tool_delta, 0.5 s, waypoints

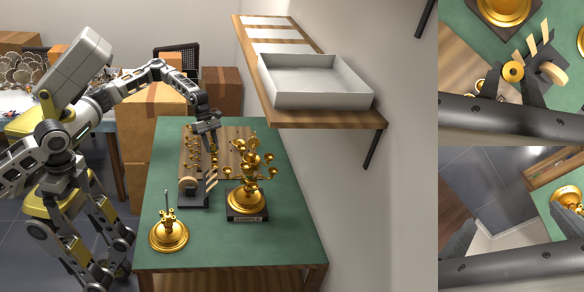R -341 618 582, 0 100 0, 21 0 98, 110. L 10 778 1066, 29 87 -41, -82 1 -57, 29. Base. Camera 966, 3 58 81, 100 -5 0

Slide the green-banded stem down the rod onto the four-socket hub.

R500500500 L570620483461501566471 B500500500
